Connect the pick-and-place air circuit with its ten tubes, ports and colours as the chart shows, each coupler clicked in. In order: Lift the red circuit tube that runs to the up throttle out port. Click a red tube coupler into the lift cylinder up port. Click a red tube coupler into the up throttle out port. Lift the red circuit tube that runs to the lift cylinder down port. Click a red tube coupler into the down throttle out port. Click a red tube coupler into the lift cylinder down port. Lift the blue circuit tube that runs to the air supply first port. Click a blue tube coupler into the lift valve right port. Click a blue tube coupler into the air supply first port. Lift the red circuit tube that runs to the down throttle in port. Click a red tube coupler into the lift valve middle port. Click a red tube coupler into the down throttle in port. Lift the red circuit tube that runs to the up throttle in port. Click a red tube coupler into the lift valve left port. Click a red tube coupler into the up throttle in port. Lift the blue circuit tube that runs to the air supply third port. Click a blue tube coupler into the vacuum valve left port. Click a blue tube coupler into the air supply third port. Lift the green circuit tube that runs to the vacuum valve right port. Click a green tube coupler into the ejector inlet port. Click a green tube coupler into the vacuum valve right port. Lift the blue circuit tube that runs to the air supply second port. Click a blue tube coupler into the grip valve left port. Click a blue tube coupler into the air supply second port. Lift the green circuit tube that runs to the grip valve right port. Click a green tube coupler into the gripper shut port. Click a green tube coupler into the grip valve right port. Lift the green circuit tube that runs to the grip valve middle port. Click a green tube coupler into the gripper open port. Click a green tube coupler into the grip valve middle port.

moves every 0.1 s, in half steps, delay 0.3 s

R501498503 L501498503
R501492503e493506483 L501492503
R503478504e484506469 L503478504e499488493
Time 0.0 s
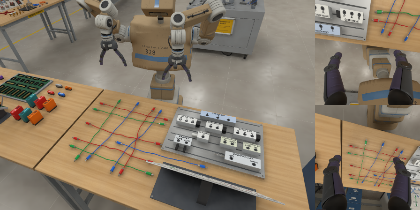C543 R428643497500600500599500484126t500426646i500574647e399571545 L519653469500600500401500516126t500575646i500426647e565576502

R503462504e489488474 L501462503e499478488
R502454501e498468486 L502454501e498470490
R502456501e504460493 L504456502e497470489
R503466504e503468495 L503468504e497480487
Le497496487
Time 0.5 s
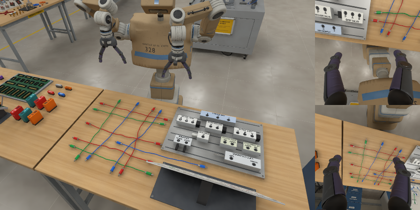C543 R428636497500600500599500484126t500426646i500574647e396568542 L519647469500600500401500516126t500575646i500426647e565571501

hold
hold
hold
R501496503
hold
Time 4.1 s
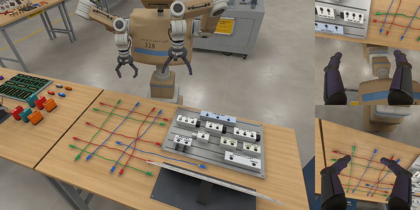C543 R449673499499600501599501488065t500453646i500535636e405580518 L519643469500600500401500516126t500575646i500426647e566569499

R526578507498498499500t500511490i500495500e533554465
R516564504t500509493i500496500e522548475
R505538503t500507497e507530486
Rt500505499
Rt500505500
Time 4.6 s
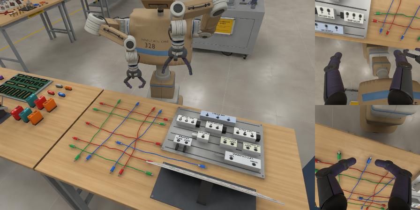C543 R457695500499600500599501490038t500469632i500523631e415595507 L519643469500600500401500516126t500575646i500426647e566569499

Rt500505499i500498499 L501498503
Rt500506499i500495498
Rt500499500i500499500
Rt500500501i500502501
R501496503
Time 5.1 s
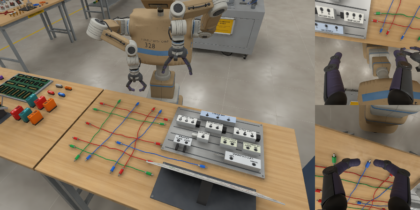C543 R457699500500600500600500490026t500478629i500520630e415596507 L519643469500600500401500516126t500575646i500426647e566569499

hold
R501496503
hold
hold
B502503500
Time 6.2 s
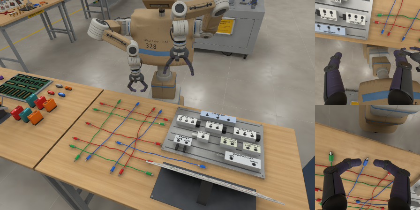C543 R463698494500600500599500490026t500478630i500521631e423596499 L525643463500600500401500516126t500575646i500426647e573569491

B527538498
B521530499
B512518499
hold
hold
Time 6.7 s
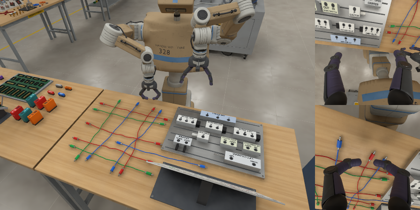C543 R483698475499600500599501489026t500479630i500521631e441595482 L544643443500600500401500517126t500575646i500426647e591569472

hold
hold
hold
hold
hold
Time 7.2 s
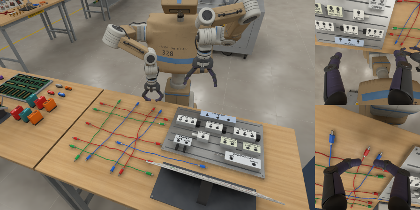C543 R484698473500600500599500489026t500479630i500521631e442595480 L546642441500600500402500517126t500575646i500426647e593569470

hold
hold
hold
R499520502
R499542502500498500500
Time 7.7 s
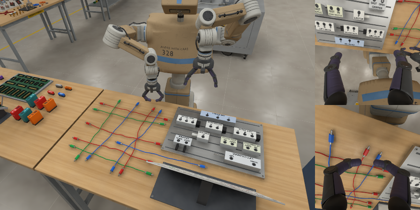C543 R485698473500600500599500489026t500479630i500521631e442595480 L546643441500600500402500517126t500575646i500426647e593569471

R497552501
R496550503500498500500
R499546502
R499542502
R501534503
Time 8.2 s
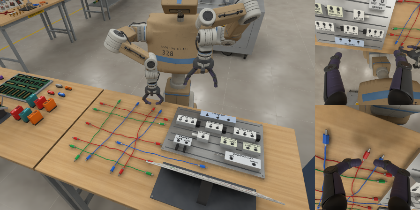C543 R484707473500600500599500490026t500479630i500521631e443604478 L546643441500600500402500517126t500575646i500426647e593569471

R499524502
R501512503
R499502502498500499500
hold
hold
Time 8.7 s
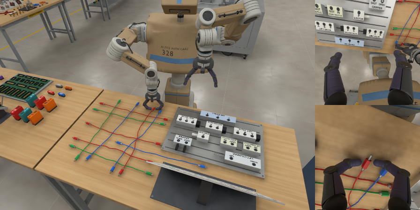C543 R484717473500600500600500490025t500479630i500521630e444611476 L546643441500600500402500517126t500575646i500426647e593569471

R499498502t500505501i500496501
R501496503
R501496503i500496500
Rt500503500i500495500
Ri500495500
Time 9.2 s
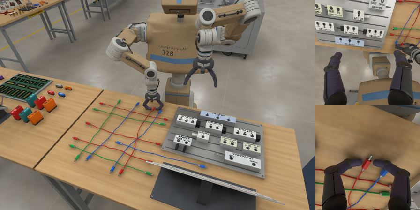C543 R484717473500600500600500490019t500482630i500519630e444611476 L546643441500600500402500517126t500575646i500426647e593569471

Rt500499500i500500501
Rt500504497i500492495
Rt500510493i500483489
Rt500515490i500477483
Rt500512493i500482489
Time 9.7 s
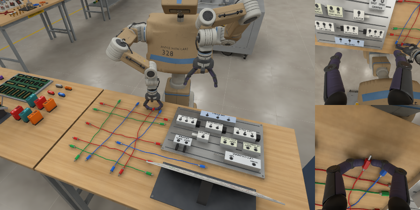C543 R484717473500600500600500490014t500484630i500515630e444610476 L546643441500600500402500517126t500575646i500426647e593569471

Rt500514493i500480488
R502496501t500514492i500479487
R502490501t500515492i500478486
R501484503e504484502
R499478502
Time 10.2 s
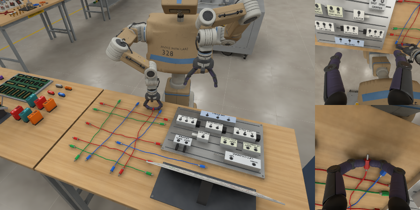C543 R484716473500600500600500490008t500487628i500511629e444610476 L546643441500600500402500517126t500575646i500426647e593569471

R499476502
R499468502
R501462503i500477483
R501474503
R501490503
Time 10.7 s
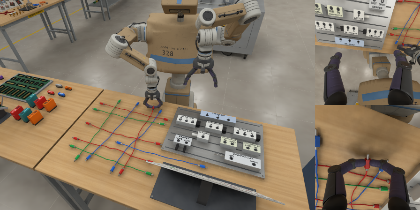C543 R484711473500600500600500490007t500488629i500512630e443605477 L546643441500600500402500517126t500575646i500426647e593569471

hold
hold
R501474503 L488494505504490502500t500495500i500506500
R501448503501500498500 L476494508504480505500t500488500i500512500e479498505
R499428502507504490500 L469508509508466506500t500488500i500511500e484502501
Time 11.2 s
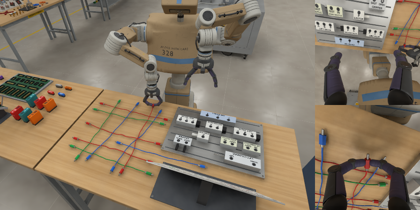C543 R484708473500600500600500490007t500488629i500512630e443603478 L546643441500600500402500517126t500575646i500426647e593569471

R498414499513508480500 L466522509513454509500t500490500i500511500e493518483
R499404493518512469500 L464530509514448512500t500493500i500511500
R501400489525514459500 L465534507514448512500t500495500i500511500
R504400488527516456500 L467534508514448512500t500495500i500511500
R506402485527516456500e436502541 L466532509514448512500t500494500i500511498
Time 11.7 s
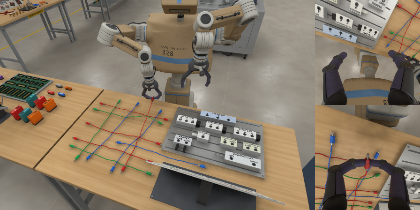C543 R484688472514599507598487484007t500488629i500512630e430592486 L538647443492599508402494483099t500559646i500443647e590572468

R509400482528516454500e449508534 L468534510514446512500t500493499i500511493
R513404480526516453500e460518525 L469534509514448512500t500492500i500512488
R514404478528516454500 L469534509514448512500t500492498i500512486
R513404475528516454500 L469534509514448512500t500492495i500511491
R515404474529516452500 L468534510513446514500t500492491i500510495
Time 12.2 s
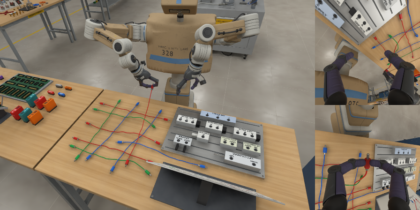C543 R487662468555580524582455464007t500488629i500512630e413593497 L528656444477596514422490438070t500549646i500462640e594584459

R516406477527518451500 L468536510514446512500t500491489i500508499
R515408479526516453500 L469534509514448512500t500489489i500505499
R513408480527516456500 L469534509514450512500t500491493
R510406485525514461500 L468536510512458511500t500493497
R508410493518512469500 L468534510507468508500t500495499
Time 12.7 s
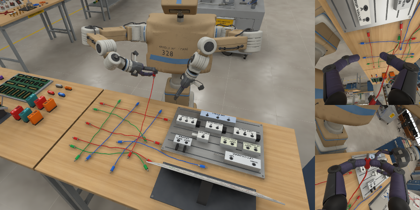C543 R491636462585544528551438440007t500488629i500512630e406604500 L518666446461591511462495408040t500533633i500476631e598598453

R505416498 L480520508504482505500t500495500
R504426500504502493500
R506436501
R505448503
R504458502
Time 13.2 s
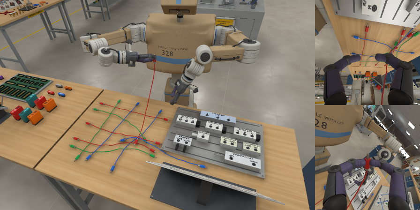C543 R492613459595521525533438429007t500488629i500512630e404610500 L511673448454588507486500401030t500524630i500477630e597606451

R504464502
R504472502
R503476504
R503478504
R503480504
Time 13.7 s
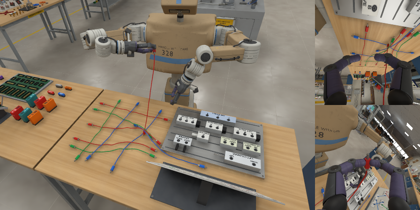C543 R493602459595520525532438429007t500488629i500512630e406606499 L511673448453588507486500401030t500523630i500477630e598606451

R503480504
R503476504
R504470502
R504462502
R504458505
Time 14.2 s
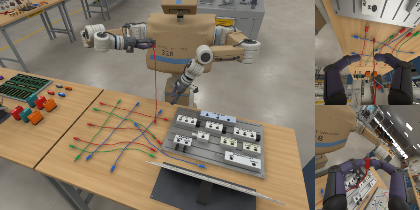C543 R492597459595520525532438429007t500488629i500512630e407604499 L511673448453588507486500401030t500523630i500477630e598606451

R503456504
R503462504
R504468505
R503482504
hold
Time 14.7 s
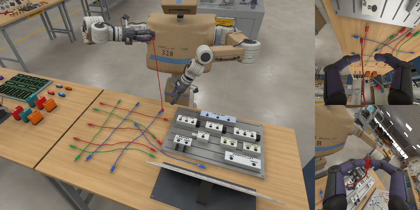C543 R492587459595520525532438429007t500488629i500512630e409598498 L511673448453588507486500401030t500523630i500477630e598606451

hold
hold
hold
R505498503 L503496504
R507498504
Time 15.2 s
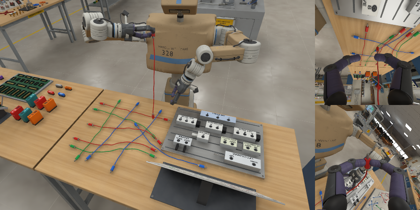C543 R492585459595520525532438429007t500488629i500512630e410597498 L511673448453588507486500401030t500523630i500477630e598606451

L504496502
hold
hold
hold
hold
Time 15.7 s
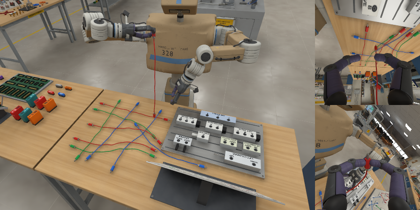C543 R493585459595520525532438429007t500488629i500512630e410597498 L511673448453588507486500401030t500523630i500477630e598606451

hold
hold
hold
hold
hold
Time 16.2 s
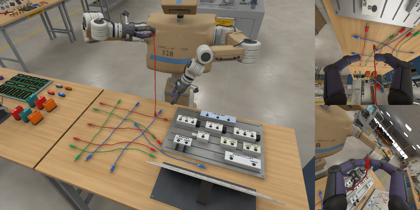C543 R493585459595520525532438429007t500488629i500512630e410597498 L511673448453588507486500401030t500523630i500477630e598606451

hold
hold
hold
hold
hold
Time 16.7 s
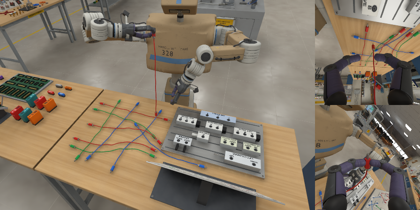C543 R493585459595520525532438429007t500488629i500512630e410597498 L511673448453588507486500401030t500523630i500477630e598606451

Rt500513492i500476482
hold
hold
hold
hold
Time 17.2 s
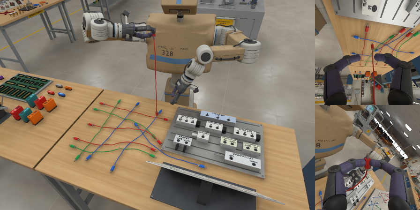C543 R493585459595520525532438429007t500488629i500511630e410597498 L511673448453588507486500401030t500523630i500477630e598606451

hold
hold
hold
hold
hold
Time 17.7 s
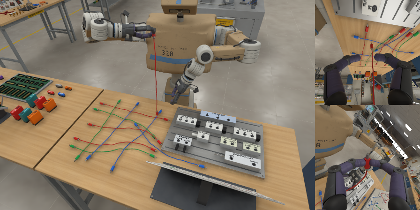C543 R493585459595520525532438429007t500488629i500511630e410597498 L511673448453588507486500401030t500523630i500477630e598606451

hold
hold
hold
hold
hold
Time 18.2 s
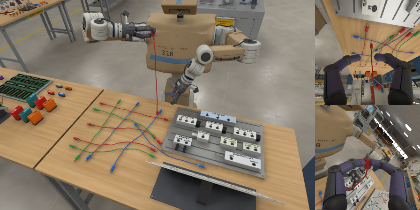C543 R493585459595520525532438429007t500488629i500511630e410597498 L511673448453588507486500401030t500523630i500477630e598606451

L491516500
L479538498498502499500
L469554495
L460564495500504500500
L453568496500504500500e441536501
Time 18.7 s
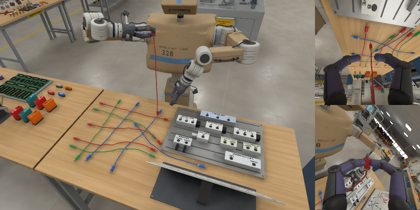C543 R493585459595520525532438429007t500488629i500511630e410597498 L509677447454588507485500401030t500523630i500477630e595608451

L452564498498504499500
L454552501
L460536504497502501500
L466522505
L474514507
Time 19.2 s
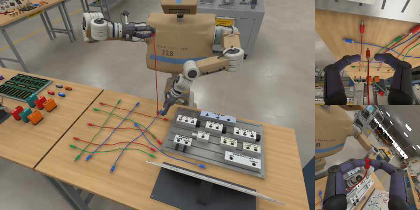C543 R493585459595520525532438429007t500488629i500511630e410597498 L497694446455589509481500402030t500523630i500477630e580618452

L486506506
hold
hold
hold
L502498505t500497500i500505500
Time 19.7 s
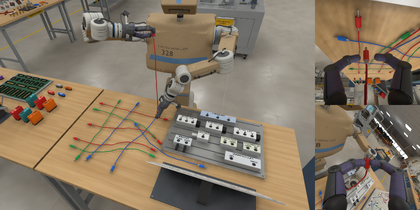C543 R493585459595520525532438429007t500488629i500511630e410597498 L490698447455589509481500402030t500523630i500477630e574620454

L501498507
L502498505t500497500i500505500
Lt500497500i500505500
Lt500497500i500505500
Lt500497499i500505500
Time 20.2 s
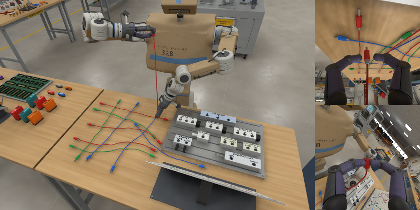C543 R493585459595520525532438429007t500488629i500511630e410597498 L490698448455589508481499402022t500521630i500481630e574620454

Lt500496499i500505500
Lt500496500i500505500
Lt500496500i500505500
Lt500499499i500504498
Lt500493495i500514491
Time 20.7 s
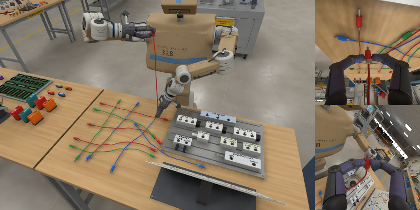C543 R493585459595520525532438429007t500488629i500511630e410597498 L490698448455589508481499402011t500515630i500488631e574621454

Lt500487490i500522483
Lt500485490i500523483
Lt500484491i500524483
hold
R503502504 L504494502t500484490
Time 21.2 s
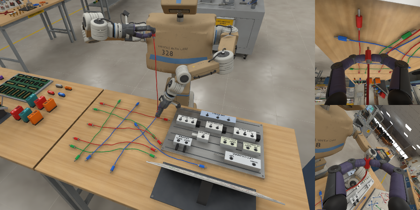C543 R493585459595520525532438429007t500488629i500511630e410597498 L490698448455589508481499402007t500514629i500490630e574621454

R505522503 L513480496500496500500i500525482
R507544499496498500500 L526466484500492500500
R514560489481494502500 L550466465500480500500
R522568480462488503500 L570474451502470501500
R530568473453484505500 L584482442501464503500
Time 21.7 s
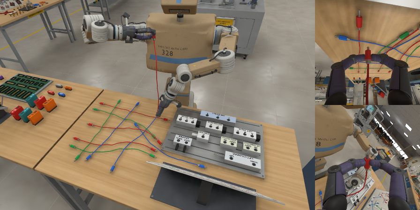C543 R493590459595520525532437430007t500488629i500511630e409600498 L493695446455589507484499401007t500514629i500490630e577618453

R533568470447482507500 L587488439499462502500
R533564470445482506500 L586490438500462500500
R532562469445484506500 L586492438500462500500
R533562467445484506500 L583492439500462500500
R535562466445484506500 L583492439500462500500e553492507
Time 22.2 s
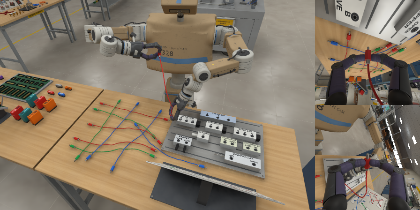C543 R500610451590535527543416468007t500488629i500511630e416595493 L513691429454588492516500401007t500514629i500490631e597618450

R536562465444482505500 L587494437500462500500
R536562465444482505500 L587494437500460500500
R534560464446484504500 L583496439500462500500
R533562465446484504500e540496484 L584496437500462500500
R533562465444484505500e540498484 L584498437500460500500
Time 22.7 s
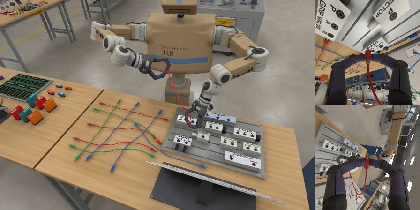C543 R509628440583551520548414520007t500488629i500511630e427592488 L536690411459588477550500413007t500514629i500490631e612617452

R535560466444484505500 L582496436500460500500
R533560465446484504500 L580498436500462500500
R533562465446484504500 L580500436498462499500
R533562467446484504500 L579504437498462499500
R533562467445484503500 L576506436498462499500
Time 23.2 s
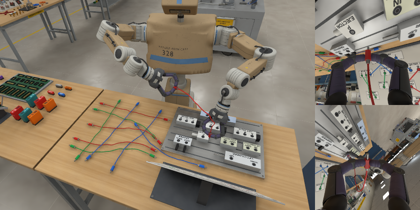C543 R518645430579562505544439566007t500488629i500511630e437592483 L559690392469588464578502437007t500514629i500490631e620617454

R533566467445484503500 L566510442498464499500
R530566468445484503500e523546481 L550514451498470499500
R524566474451486504500e515558480 L526522466498482499500
R519562481461488502500e513560484 L506528480
R511538492477494502500e509538491 L497516492498498499500
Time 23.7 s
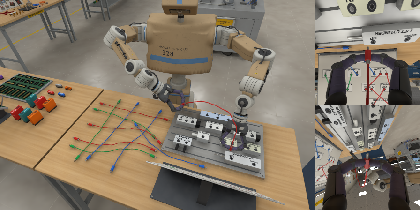C543 R526663419577563487531481593007t500488629i500511630e444600479 L578693375482588456594502465007t500514629i500490631e617620453

R504514500 L497504501
R500498504498502499500
hold
hold
hold
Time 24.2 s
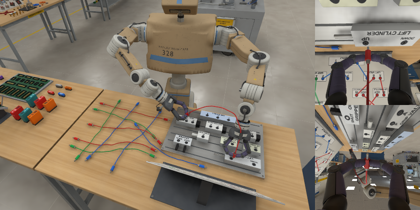C543 R529672416577561480526500597007t500488630i500511630e446607477 L579697372484588455595501468007t500514629i500490631e613622452

R495496502 L497496505
R493496501 L495496506
hold
hold
hold
L495502509501500503500
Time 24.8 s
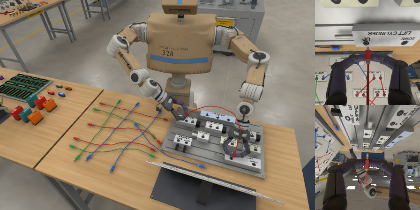C543 R529672416577561479526500597007t500488630i500511630e445607477 L579697372484588455595501468007t500514629i500490631e613622452

L493506514
L493508510
L495506504
L496506503
L498504504
L498504504
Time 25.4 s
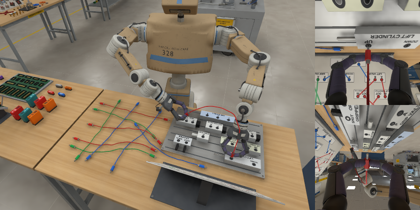C543 R529672416577561479526500597007t500488630i500511630e445607477 L578699373483588456595502468007t500514629i500490631e613624452

L498508504
hold
hold
hold
hold
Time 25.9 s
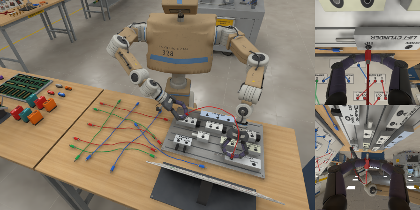C543 R529672416577561479526500597007t500488630i500511630e445607477 L578701373483588455595502469007t500514629i500490630e613625452

hold
L499498506493500505500
L501496507485500508500
L501498507487500507500
L499500506
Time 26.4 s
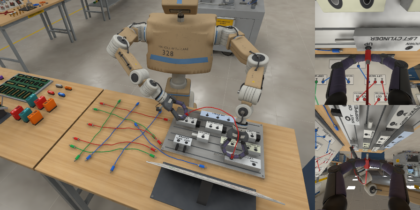C543 R529672416577561479526500597007t500488630i500511630e445607477 L578701373483588455595502468007t500514629i500490631e615625453

hold
hold
hold
Lt500485490i500525480
L498502504
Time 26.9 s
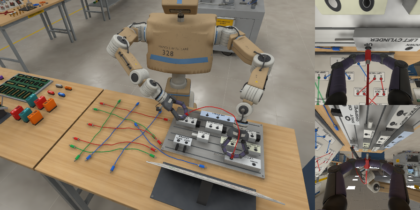C543 R529672416577561479526500597007t500488630i500511630e445607477 L578701373480584449595504468007t500514629i500490631e620626454

L498506504501500498500
L497512505
L498516504501500498500
L498518504
L498520504
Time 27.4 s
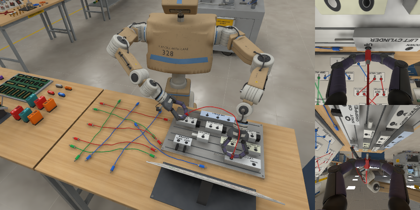C543 R529672416577561479526500597007t500488630i500511630e445607477 L578701373480584449595504468007t500514629i500490630e620627454

L498520504
L500518504t500484491i500524483
hold
L499506506
L499500506
